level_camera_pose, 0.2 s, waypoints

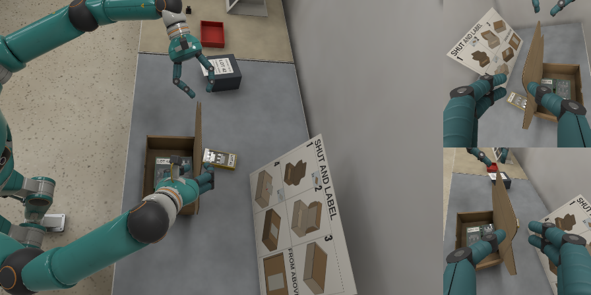R 39 739 388, 37 55 75, 92 -31 -23, 32, tips 0 -25 145, 12 24 147, -12 24 146. L 40 742 636, 42 54 -73, -91 31 -29, 30, tips 0 24 145, 12 -23 147, -12 -23 147. Base. Camera 1045, 11 85 52, 99 -13 0
R510685347537555575592469477032t500500500i500500500m500500500 L510686409542554427409531471030t500500500i500500500m500500500 B500500500

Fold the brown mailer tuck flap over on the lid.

R511686350538554575592467477033t500499500i500500501m500501500 L510687406545553428411533469030
